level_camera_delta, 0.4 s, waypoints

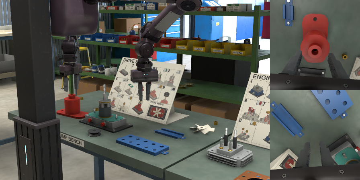R 36 412 1589, 0 100 0, -97 -1 -23, 20. L -326 434 1885, -1 100 0, 65 0 76, 56. Base. Camera 574, 0 23 97, 100 1 0

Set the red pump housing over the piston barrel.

R500500500500500500500 L500539500500499499500 B500500500
